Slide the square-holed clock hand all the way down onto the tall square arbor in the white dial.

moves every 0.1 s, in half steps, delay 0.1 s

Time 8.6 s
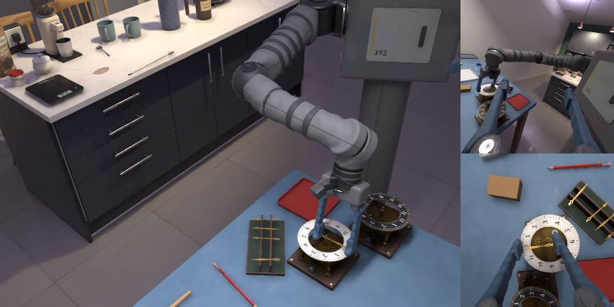C537 R549701425488596476425507566069e504635506 L630633492401507510510490599124e714697529

R500504500500500500513
hold
hold
R500502500
R500496500
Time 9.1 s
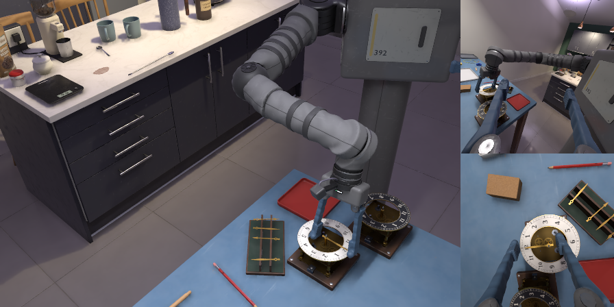C537 R549702425488596476425507566082e505635506 L630633492401507510510490599124e714697529

R500482500
R499464502
R498440508
R495426517
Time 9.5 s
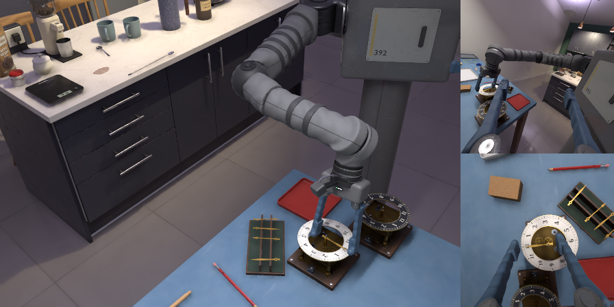C537 R549698425488596476425507566082e504634506 L630633492401507510510490599124e714697529

R484428545
R473438575
R465450602
R459460613
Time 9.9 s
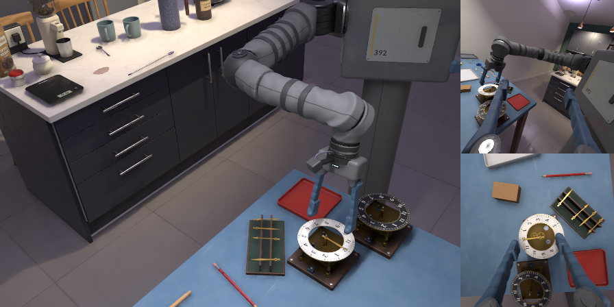C537 R546686435488596475425508566082e496626512 L630633492401507510510490599124e714698529

R464468604
R469476587
R481484557
hold
